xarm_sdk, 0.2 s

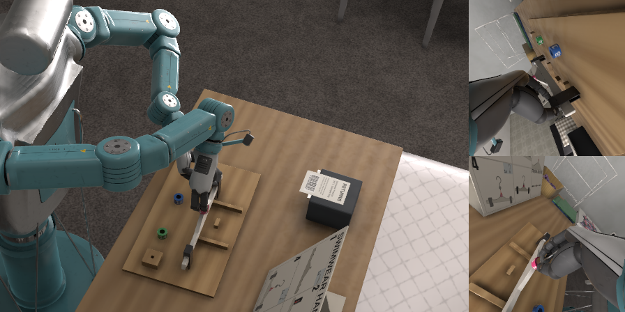R 521 -1 111, 0 0 -100, -3 -100 0, 10, tips 15 32 124, 24 59 125, 6 56 125. L 515 114 75, 93 1 -37, -1 100 1, 10, tips 19 -29 124, 19 -63 125, 6 -45 63. Base. Camera 848 -1118 1584, -15 65 -74, 95 29 6
right.set_servo_cartesian([521.3, -0.7, 111.1, 180.0, 0.0, -1.5])
right.set_gripper_position(89)
right.move_thumb(14.6, 32.4, 123.7)
right.move_index(24.1, 58.5, 124.9)
right.move_middle(6.5, 56.3, 124.8)
left.set_servo_cartesian([515.2, 113.9, 75.3, 177.8, 68.3, 178.4])
left.set_gripper_position(91)
left.move_thumb(18.7, -28.9, 124.0)
left.move_index(18.5, -63.4, 124.9)
left.move_middle(6.0, -44.9, 63.1)
base.move(0.0, 0.0, 0.0)

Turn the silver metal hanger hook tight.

right.set_servo_cartesian([521.5, -0.6, 111.1, 180.1, -0.2, -1.3])
right.set_gripper_position(0)
right.move_thumb(16.2, 37.3, 122.7)
right.move_index(23.6, 56.0, 124.3)
right.move_middle(6.4, 53.2, 123.8)
left.set_servo_cartesian([515.0, 113.7, 72.2, 177.9, 68.0, 178.4])
left.set_gripper_position(0)
left.move_thumb(23.4, -56.8, 113.6)
left.move_index(20.0, -36.2, 112.9)
left.move_middle(6.0, -45.0, 63.0)
